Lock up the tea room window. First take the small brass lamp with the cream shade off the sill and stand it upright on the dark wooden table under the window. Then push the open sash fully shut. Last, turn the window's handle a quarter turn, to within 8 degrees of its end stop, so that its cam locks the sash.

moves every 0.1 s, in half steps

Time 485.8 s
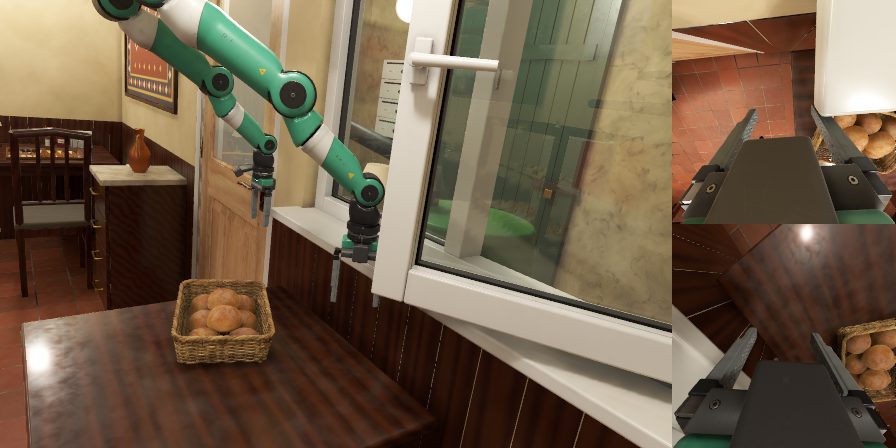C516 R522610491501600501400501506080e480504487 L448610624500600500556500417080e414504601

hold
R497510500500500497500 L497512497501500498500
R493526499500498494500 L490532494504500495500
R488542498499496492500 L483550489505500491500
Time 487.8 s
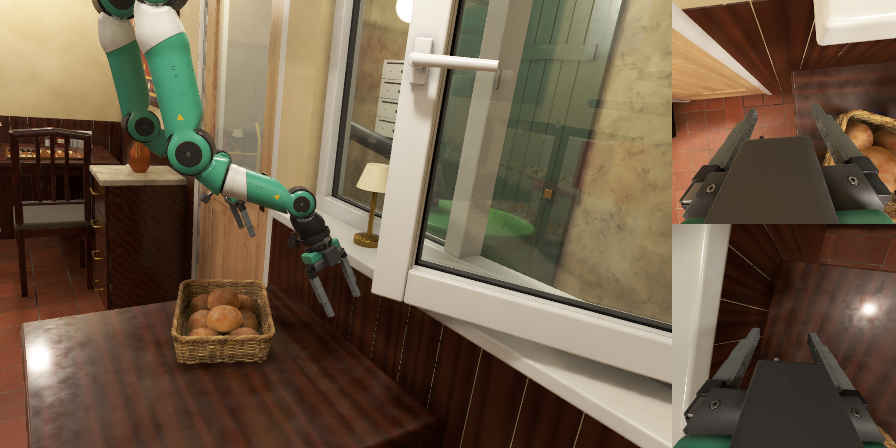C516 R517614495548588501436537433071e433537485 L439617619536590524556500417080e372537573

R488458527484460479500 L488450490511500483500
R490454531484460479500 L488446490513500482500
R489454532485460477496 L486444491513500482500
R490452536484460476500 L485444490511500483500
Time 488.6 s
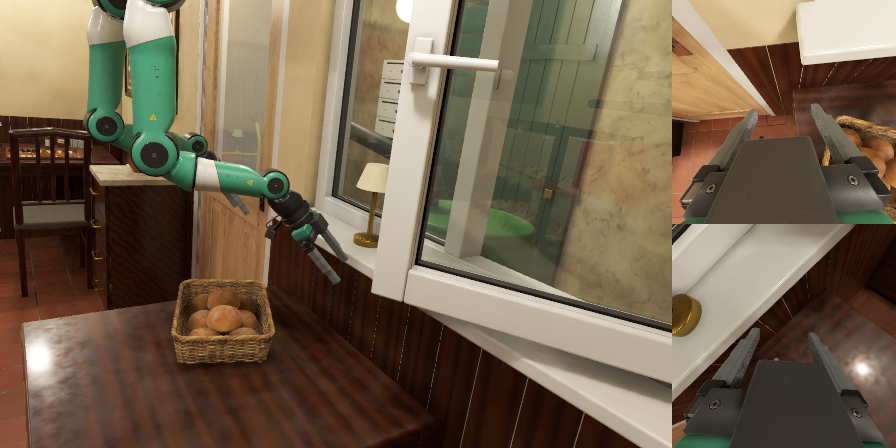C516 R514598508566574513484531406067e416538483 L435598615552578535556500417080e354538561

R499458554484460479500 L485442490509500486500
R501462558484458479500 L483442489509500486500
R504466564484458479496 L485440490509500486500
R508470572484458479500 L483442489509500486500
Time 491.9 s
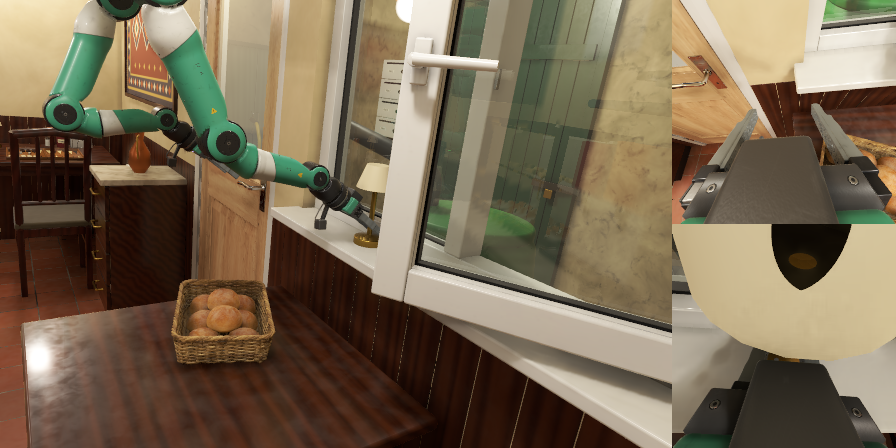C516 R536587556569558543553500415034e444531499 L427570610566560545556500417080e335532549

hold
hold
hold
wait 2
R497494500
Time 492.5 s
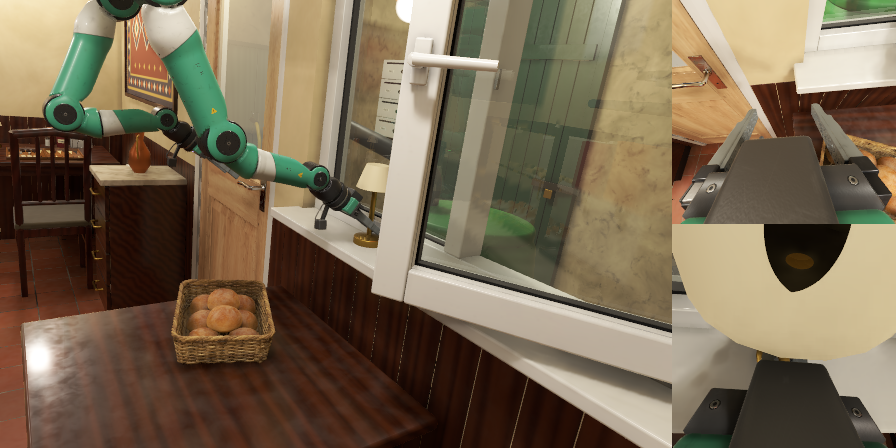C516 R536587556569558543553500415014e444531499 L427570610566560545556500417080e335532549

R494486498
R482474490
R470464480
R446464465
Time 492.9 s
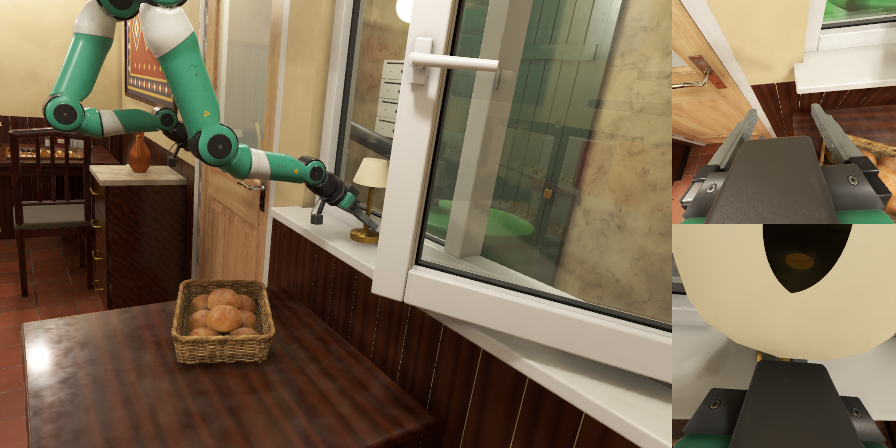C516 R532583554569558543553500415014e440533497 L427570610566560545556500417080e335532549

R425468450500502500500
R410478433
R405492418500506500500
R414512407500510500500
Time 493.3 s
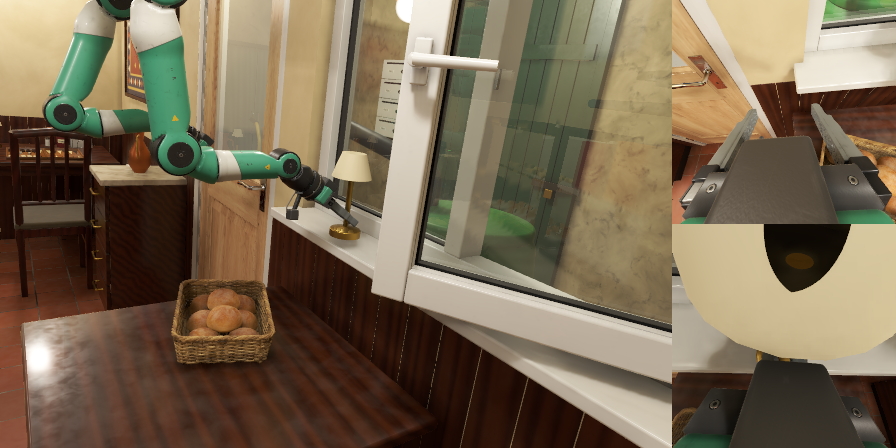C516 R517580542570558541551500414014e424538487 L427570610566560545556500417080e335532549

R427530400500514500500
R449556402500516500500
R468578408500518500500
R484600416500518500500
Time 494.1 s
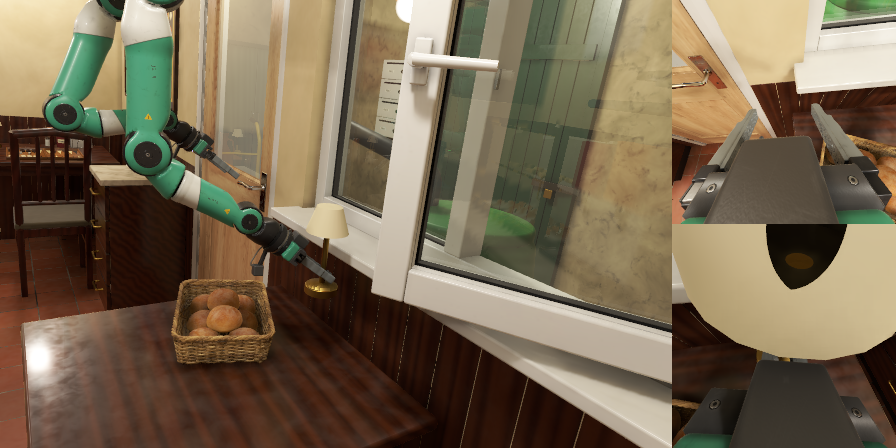C516 R509610514577558526532500405014e413538481 L427570610566560545556500417080e335532548

R497592438499518502500
R494566448499514502500
R494544461499510502500
R496522476
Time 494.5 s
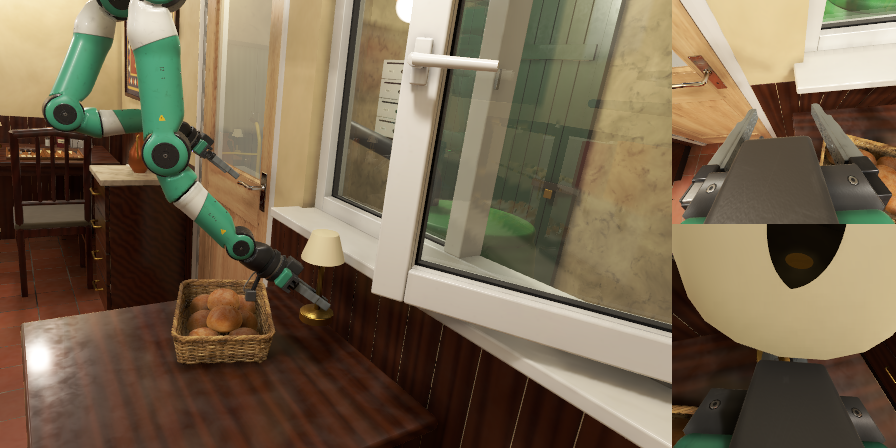C516 R508622506579558520525500403014e421538484 L427570610566560545556500417080e335532548

R500508487500504500500
R501502496
hold
hold
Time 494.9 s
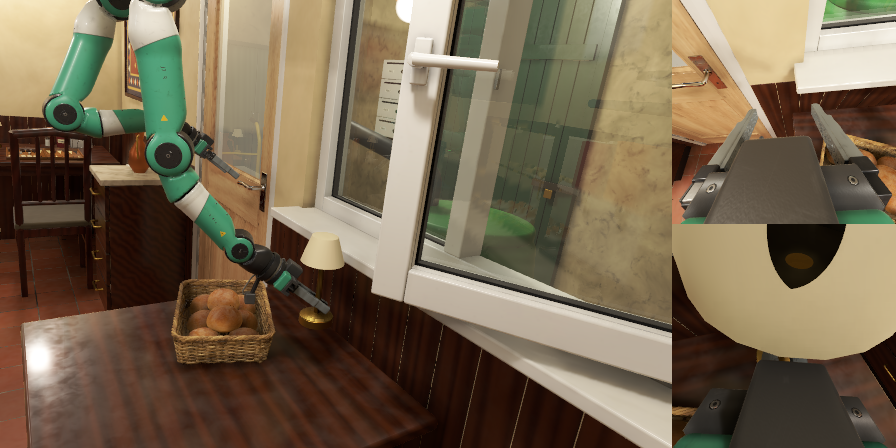C516 R508623505579558519524500403014e423538484 L427570610566560545556500417080e335532548

hold
hold
B493495500
R500498500 B482486500
B469476500
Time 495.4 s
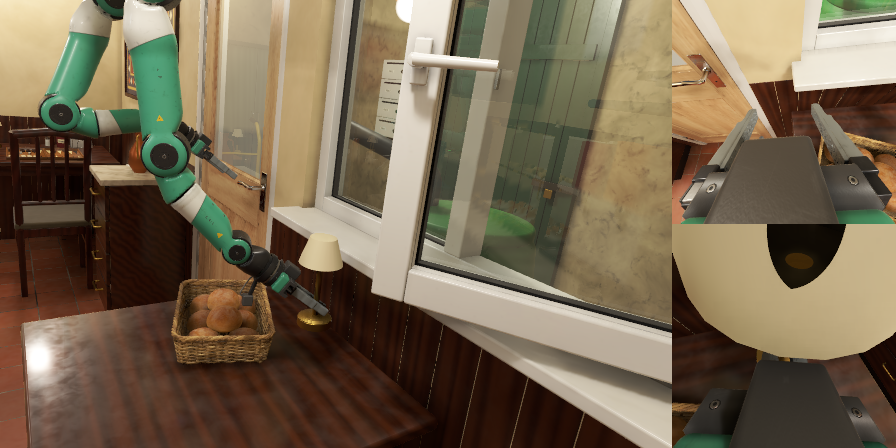C516 R506623500579558519524500403014e422538481 L425570605566560545556500417080e334532545

B460468499
B454463499
B452462499
B454464500
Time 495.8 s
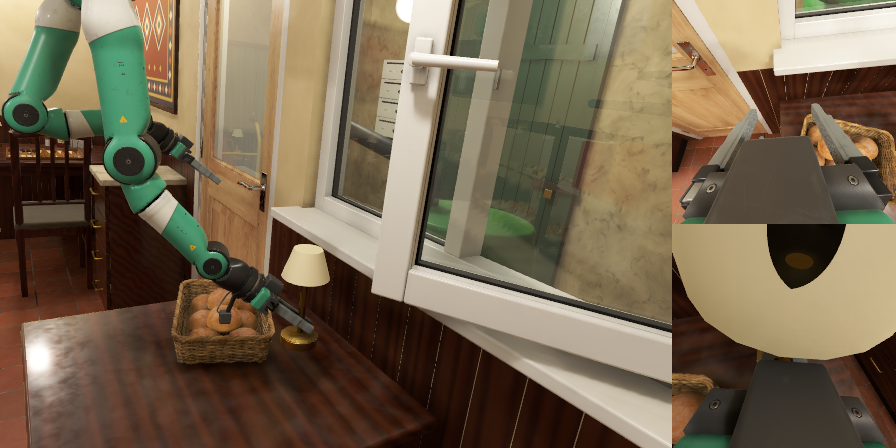C516 R499623477579558519523500403014e415538460 L418571582566560545556500417080e328532524

B461470500
B472478500
B485488499
hold
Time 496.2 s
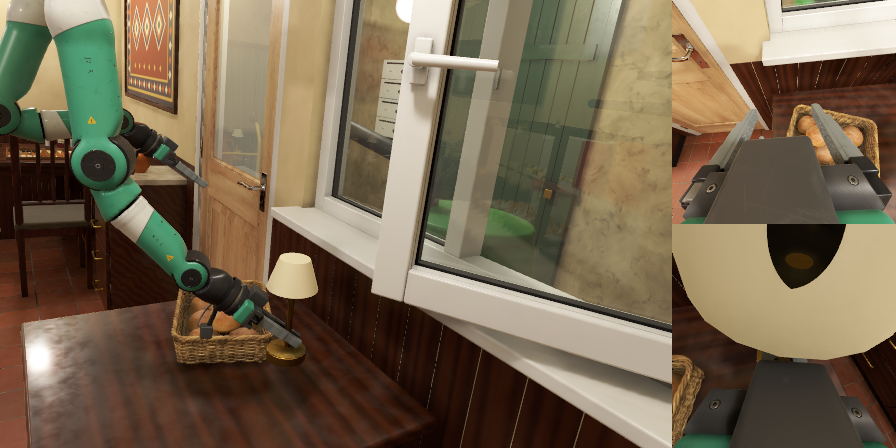C516 R495622465579558519523500403014e410538444 L414571570566560545556500417080e323532509

hold
hold
hold
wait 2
R500502500 L500504500
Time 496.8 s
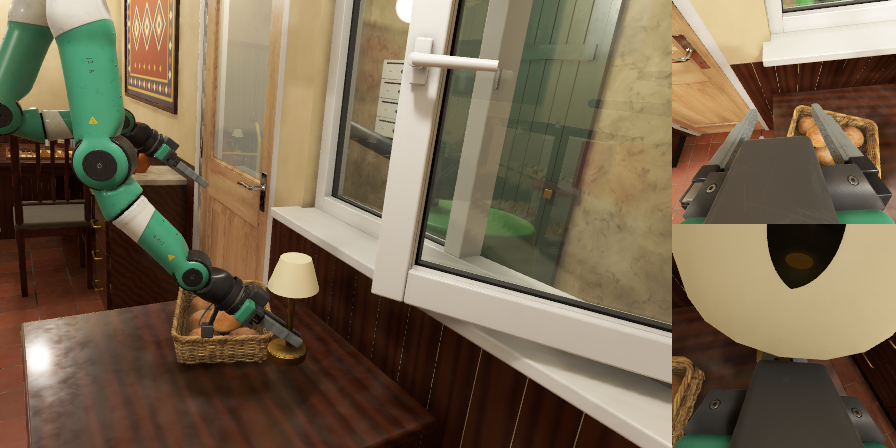C516 R495622466579558519523500403014e410538445 L414570571566560545556500417080e323532509

R500512500e497514500 L500514500e500514500
R500528500e496530499 L500530500e500530500
R500546500e498546499 L500548500e500546500
R500560500e512552502 L500560500e500552500
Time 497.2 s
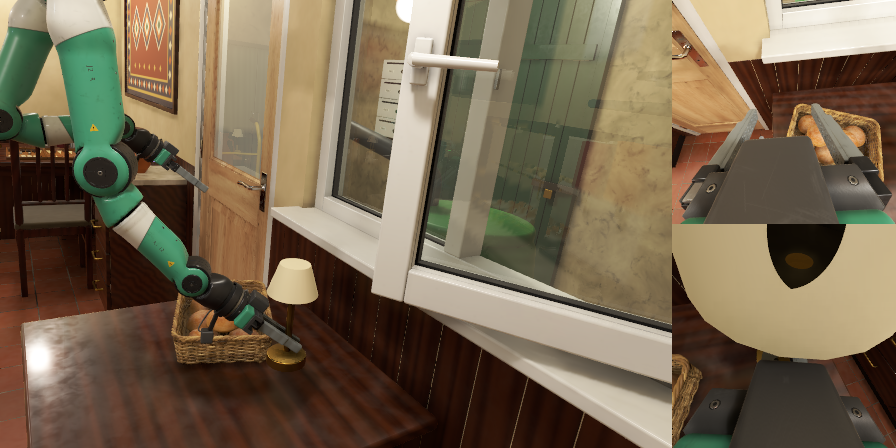C516 R495627465579558519523500403014e410542445 L414575571566560545556500417080e323536509

R500562500e513552503 L500562500e500554500
R503560500e513552503 L501562498e500554500
R500556500e503552500 L501556498e500554500
R501552498e498554499 L500554500e500554500
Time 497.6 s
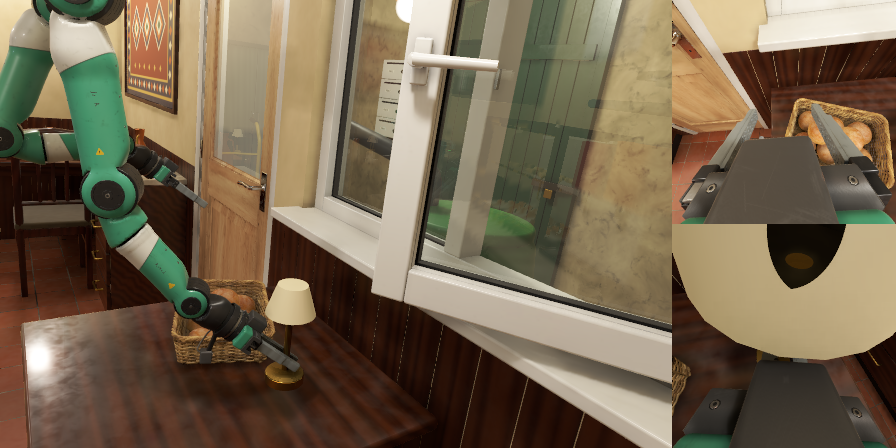C516 R495637465579558519523500403014e413551445 L414586570566560544556500417080e323545509

R500550500e493554499 L500550500e500554500
R500552500e496554499 L500552500e500554500
R500552500e496554499 L500552500e500554500
R500552500e497554500 L502554501e500554500
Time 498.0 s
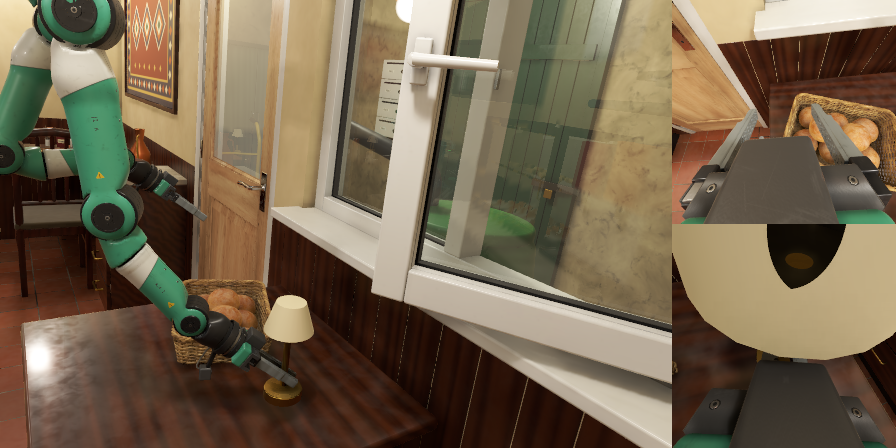C516 R495647465579558519523500403014e412560445 L414595570566560545556500417080e323554509

R501550498e496554499 L502552501e500554500
R500546500e488554498 L500548500e500554500
R500536500e478552495 L500536500e500550500
R500520500e483536496 L500522500e500534500
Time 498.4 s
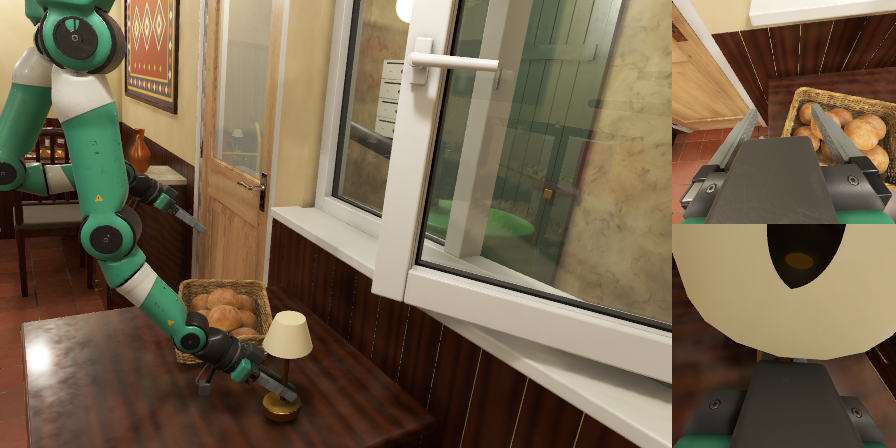C516 R495655465579558519523500403014e411569445 L414603571566560545556500417080e323563509

Re490518497
hold
hold
R500500500
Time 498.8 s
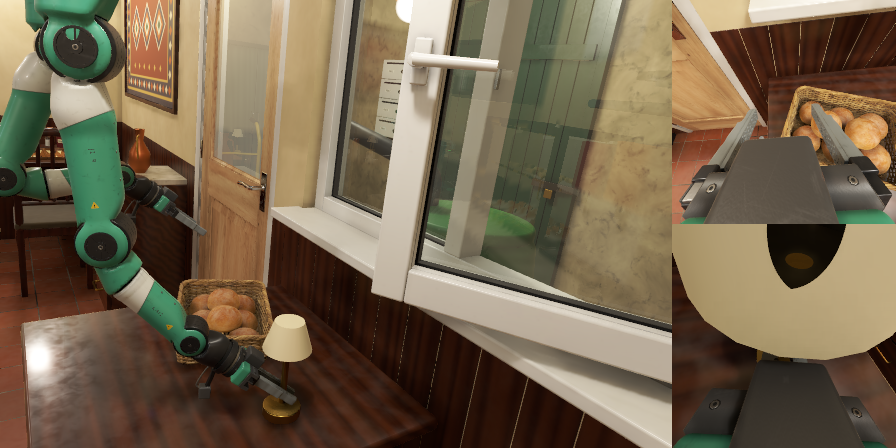C516 R495656465579558519523500403014e410571445 L414604571566560545556500417080e323565509

hold
hold
R500504500
R500508500
R500512500
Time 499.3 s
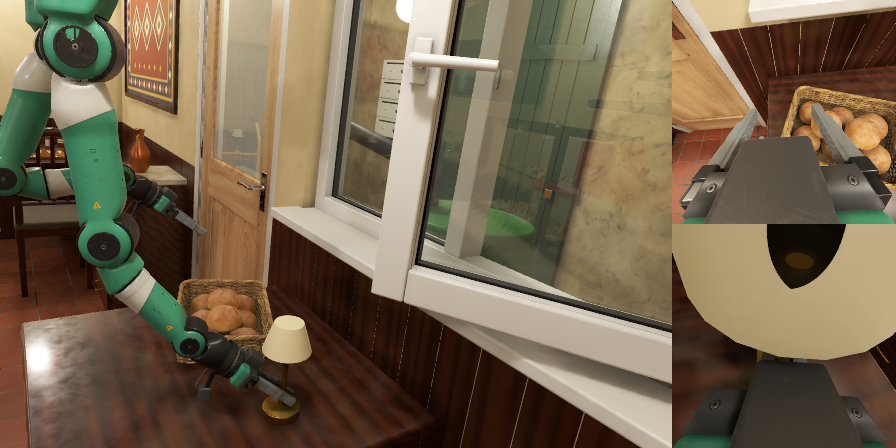C516 R495657465579558519523500403014e411571445 L414604571566560545556500417080e323565509

R503512500
R500514500
R500498500
R497498500
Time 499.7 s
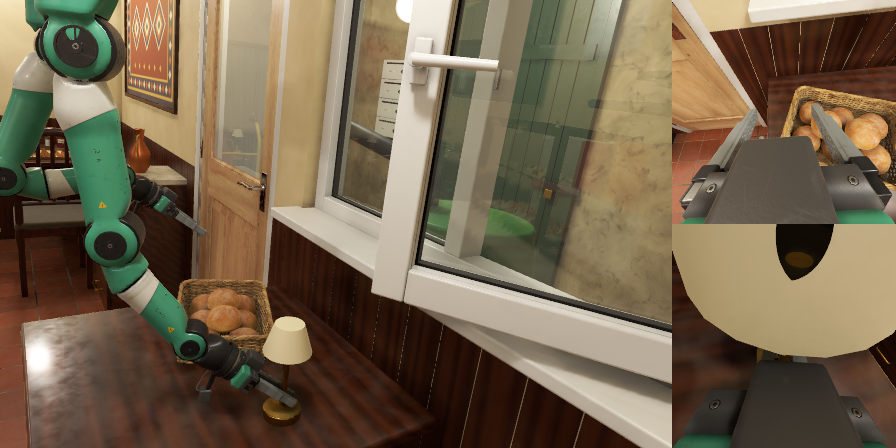C516 R495657465579558519523500403014e413571446 L415604571566560545556500417080e323565509

hold
hold
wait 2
R500500500500500500526
hold
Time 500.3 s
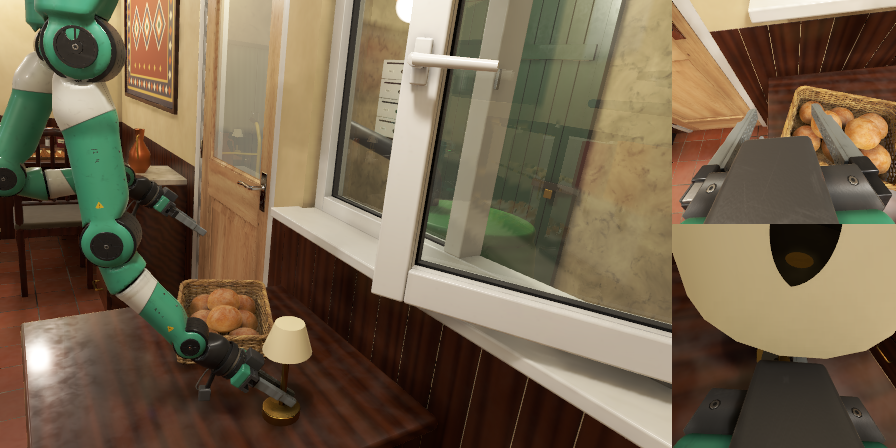C516 R495657466579558519523500403014e412571445 L414604571566560545556500417080e323565509

hold
hold
hold
hold
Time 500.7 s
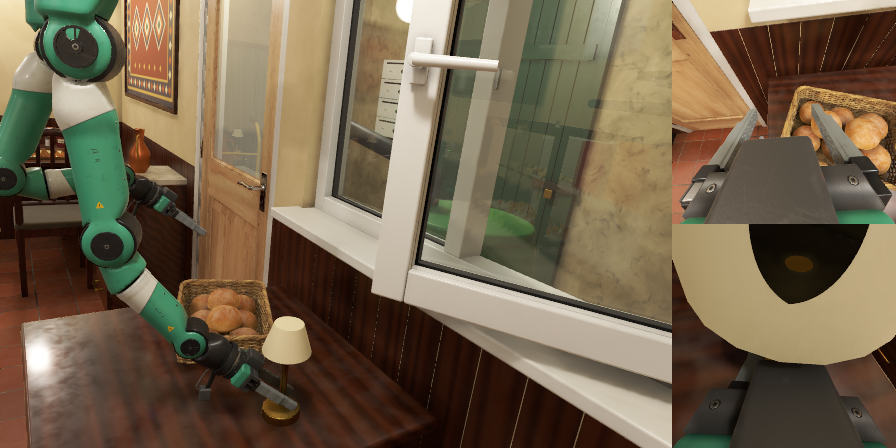C516 R495657466579558519523500403040e412571445 L414604571566560545556500417080e323565509

hold
hold
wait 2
R491496498500500500504
R483490496500500500512
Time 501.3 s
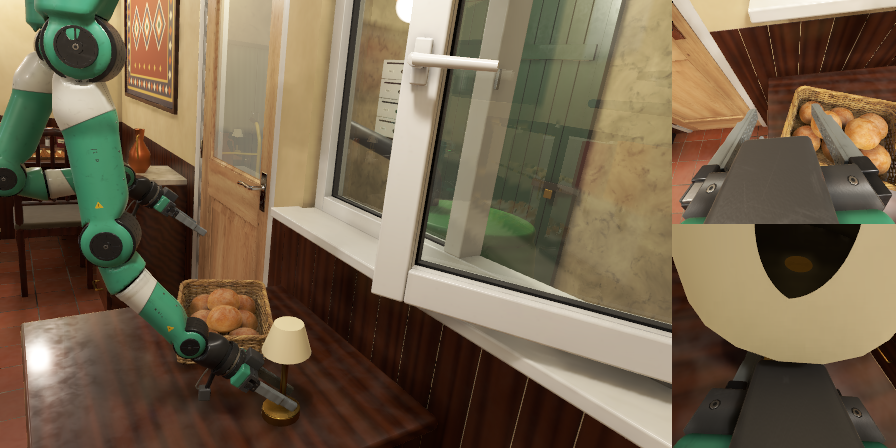C516 R495657465579558519523500403050e411571445 L415604571566560545556500417080e323565509

R464478490
R450466484498500499503
R438456471497502497500
R436454454491504495500
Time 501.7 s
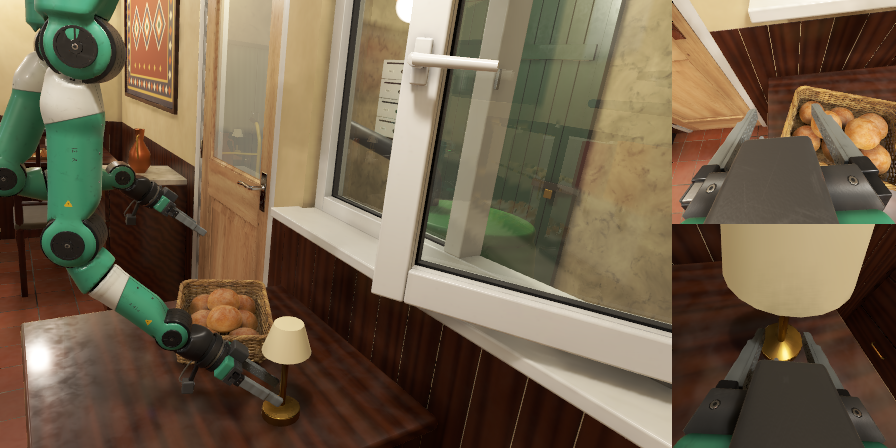C516 R486651462579558518523499403055e398571442 L414604571566560545556500417080e323565509

R449458434482506490500
R468464413473510485500
R493468403468512479500
R513464401467512475500
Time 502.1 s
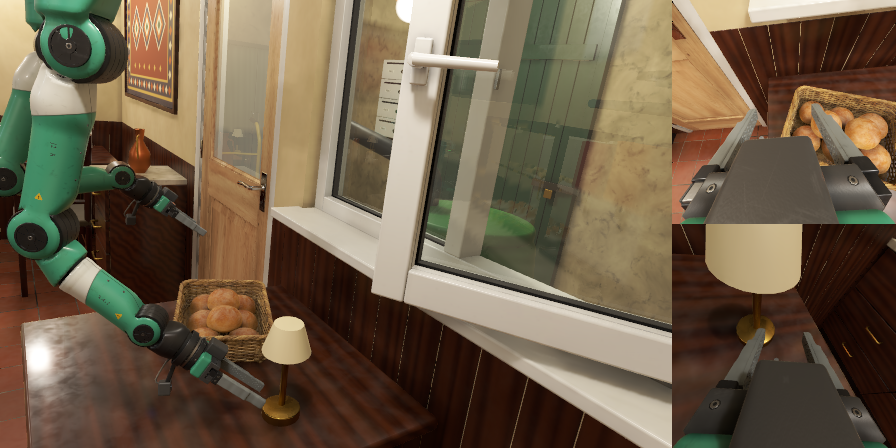C516 R481645448585553506517483403055e385569442 L414604571566560545556500417080e323565509

R533452408466508469500
R551440417466502466500
R568424429468498463500
R577414439472494461500
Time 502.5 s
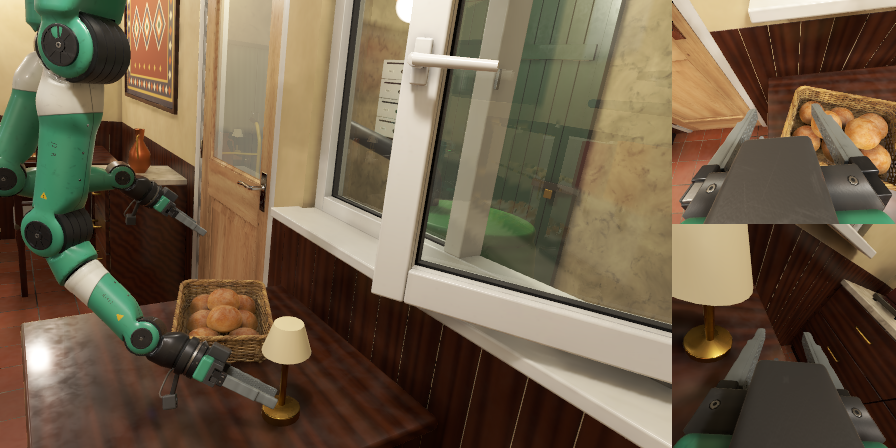C516 R490634435594535496510462408055e388570446 L414604571566560545556500417080e323565509

R586404447475492461500
R590396452475488461500
R590392458477484462500
R589388462477482462500
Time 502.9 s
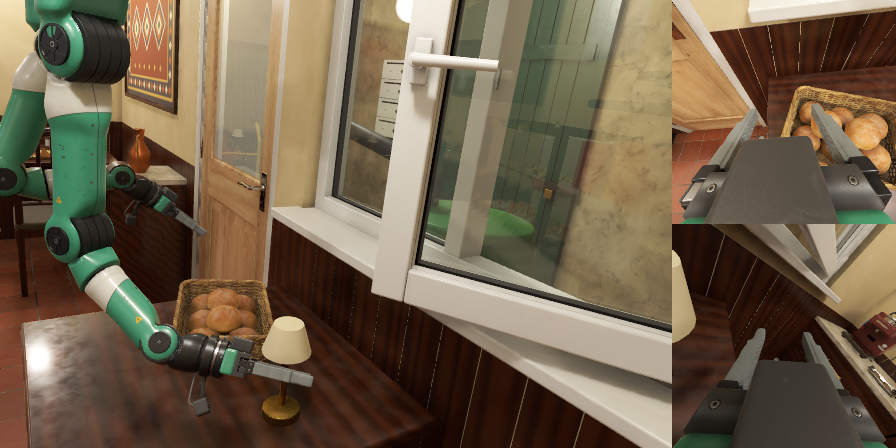C516 R505617427599512500507448415055e398571445 L414604571566560544556500417080e323565509

R586386465478480464500
R582382467479478466500
R578380469479476466500
R574378471477476468500
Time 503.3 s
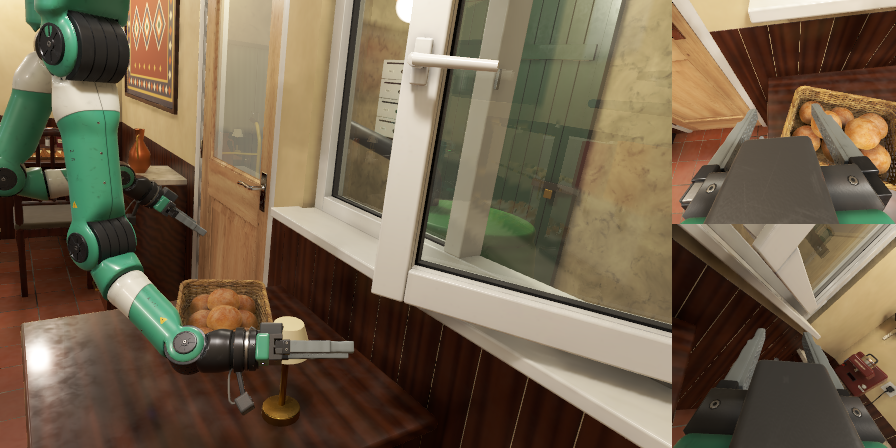C516 R519597422599493513505436423055e410571440 L414604571566560544556500417080e323565509

R570376473476474469500
R566374474476474472500
R560372475475472474500
R556372477475472477500
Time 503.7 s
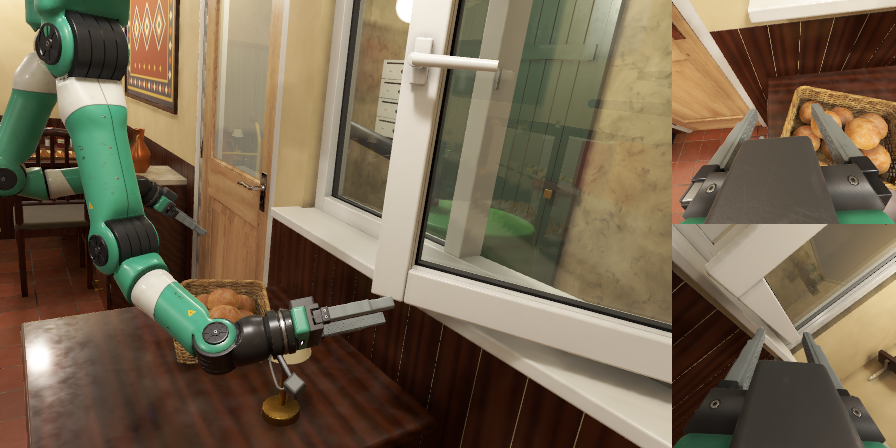C516 R530575417593480530505425434055e423568430 L414604571566560544556500417080e323565509

R551370480473472480500
R545370480471472481500
R540368484471472481500
R534366484470472483500
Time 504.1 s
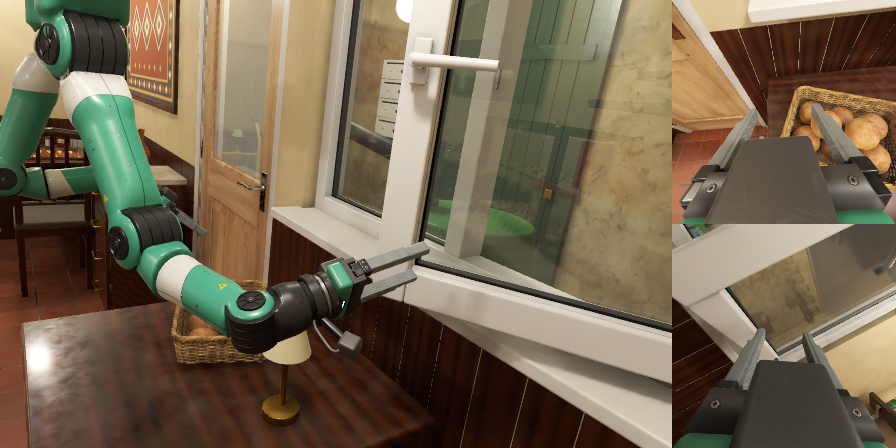C516 R538553414584476549505414449055e436560419 L415604570566560544556500417080e323565509

R527364486470472486500
R523364488469474487500
R519364490469476490500
R514364493469476490500
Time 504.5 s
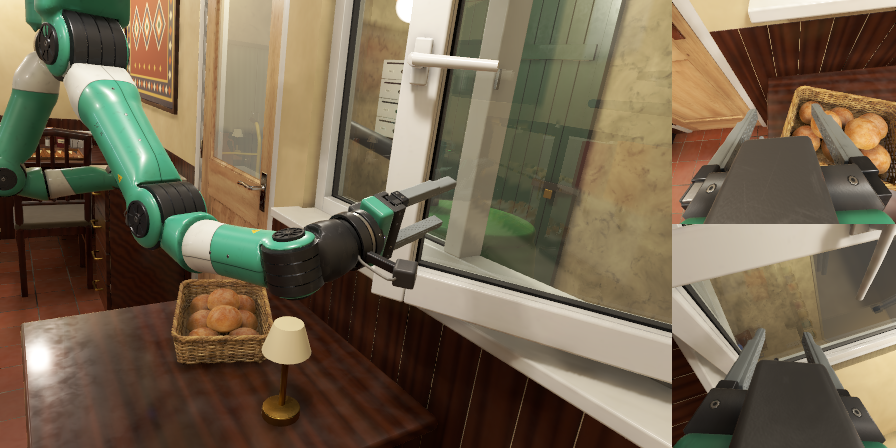C516 R542530412573481565505406466055e448547408 L415604570566560544556500417080e323565509

R508364496469478490500
R503364500469478490500
R499364502468482491500
R496364505470482493500
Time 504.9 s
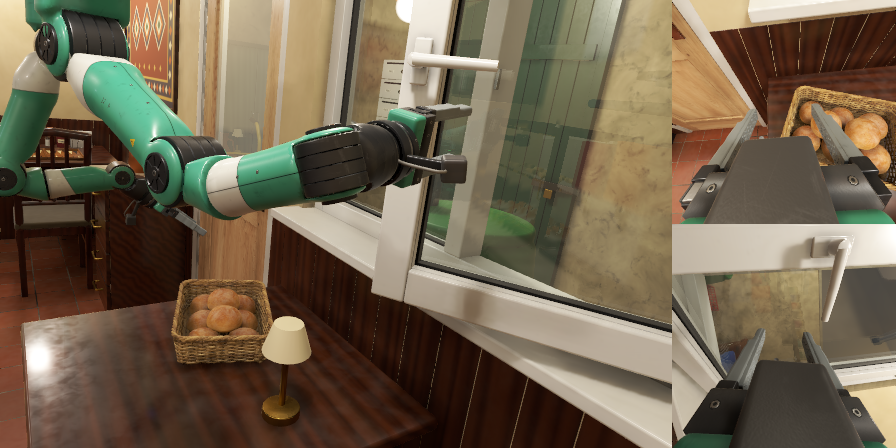C516 R543506412564490577503401485055e457529400 L415604570566560544556500417080e323565509

R491376508472486492500
R488392508477488494500
R488420508483492496500
R491444505488494498500
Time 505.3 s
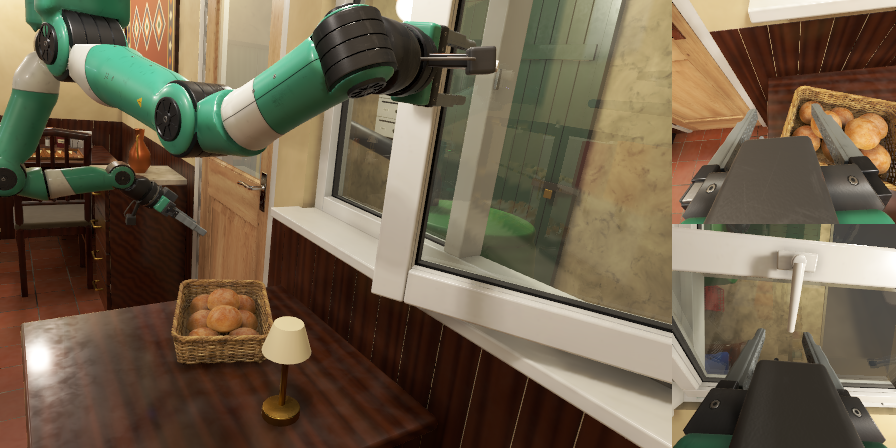C516 R541489413558499581501400498055e461513396 L415604570566560544556500417080e323565509

R495468503
hold
R500496500
hold
hold
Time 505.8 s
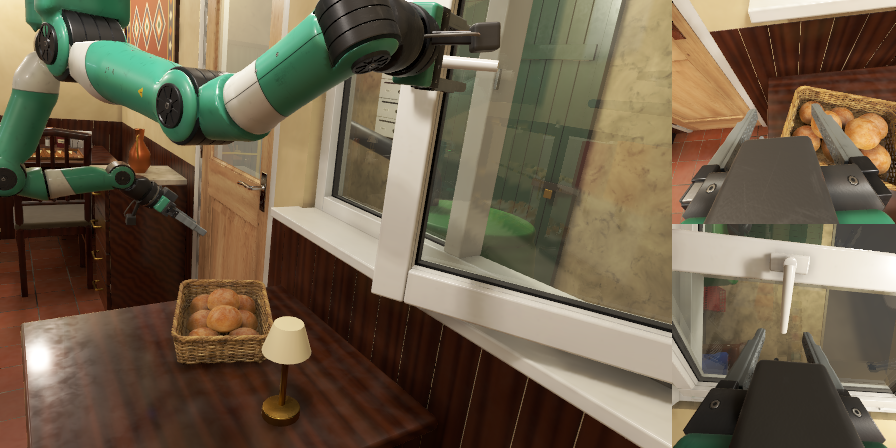C516 R541486414557500582500400500055e462509396 L414604571566560545556500417080e323565509

R506500508
R513500519498500499494
R526500535
R537498549500500500490
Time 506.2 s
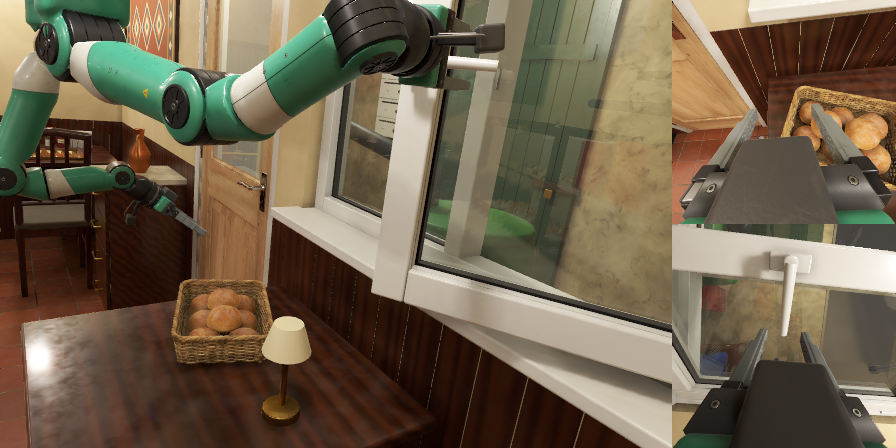C516 R543486417557500582500400500043e463509397 L414604571566560545556500417080e323565509

R545498561
R547498565500500500497
R544498560
R536500551
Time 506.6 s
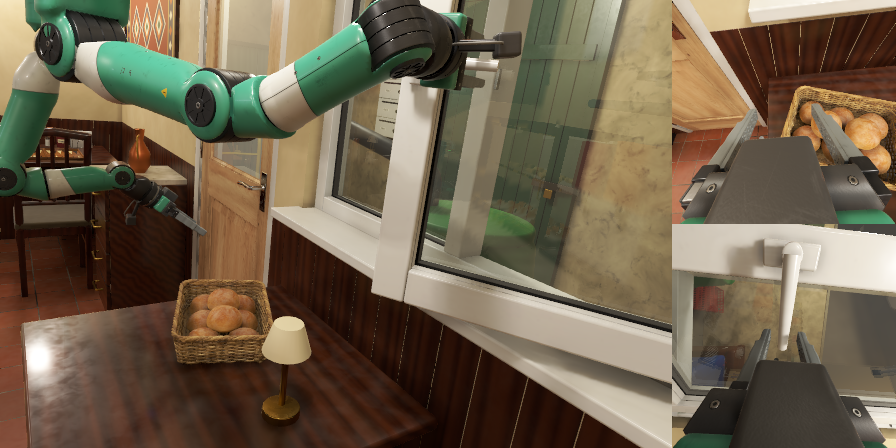C516 R551485428557500582500400500038e467508403 L414604571566560545556500417080e323565509

R526500537
R518500525
R510500513
hold
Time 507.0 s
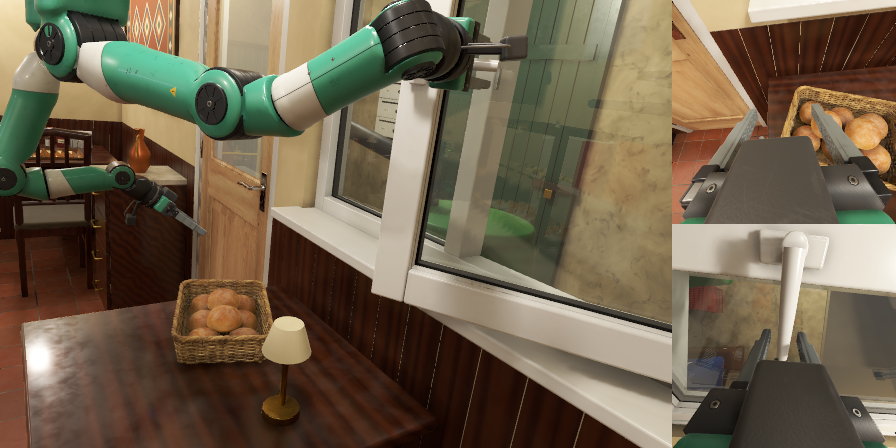C516 R554486432557500582500400500038e469508407 L414604571566560545556500417080e323565509

hold
R500500500500500500462
hold
hold
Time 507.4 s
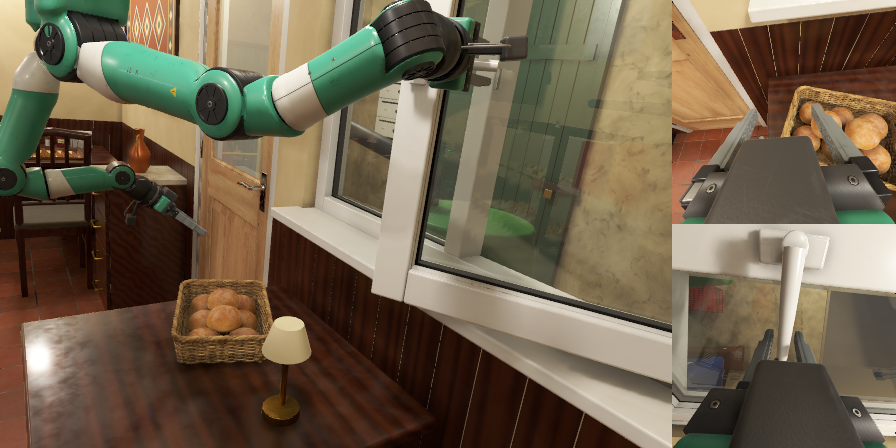C516 R554486432557500582500400500023e469508407 L414604571566560545556500417080e323565509

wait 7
R498496499
hold
hold
R506496508500502500500
R513498522500504500500
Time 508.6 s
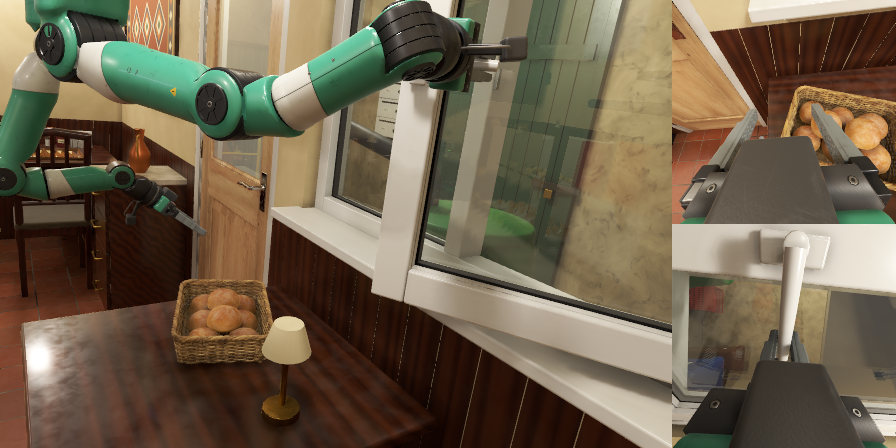C516 R554486433557500582500400500017e469508407 L414604570566560545556500417080e323565509

R526498543500510500500
R540500565500514500500
R553498583500518500500
R562498594500522500500
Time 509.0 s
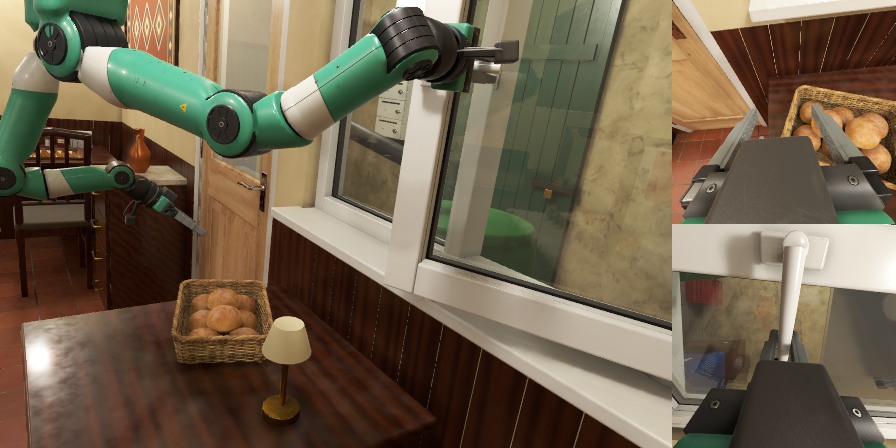C516 R560486444564501577500400500017e471514413 L414604571566560545556500417080e323565509

R571498596500524500500
R575496594501524498500
R579496590501524498500
R580496582501522498500
